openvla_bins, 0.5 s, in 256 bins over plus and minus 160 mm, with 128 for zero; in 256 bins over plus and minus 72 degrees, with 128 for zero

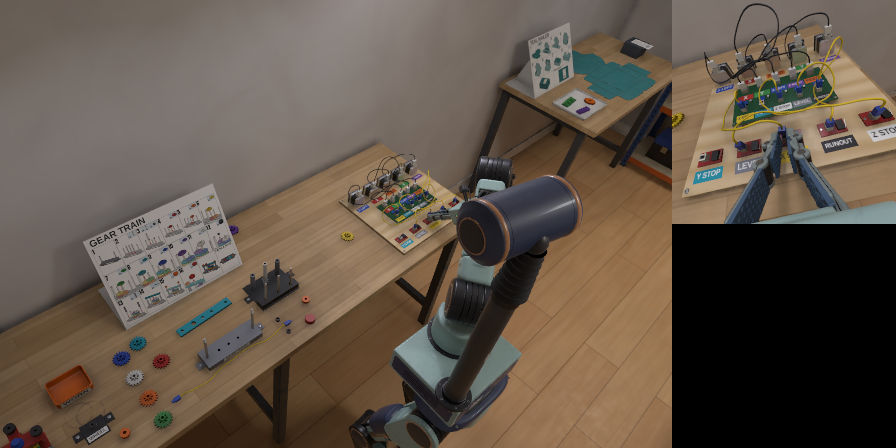R 373 -30 1958, -55 9 83, 73 -43 53, 11. Base. Camera 1384, 9 -70 -71

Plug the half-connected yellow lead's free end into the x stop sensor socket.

127 133 133 128 128 128 0 128 128 128
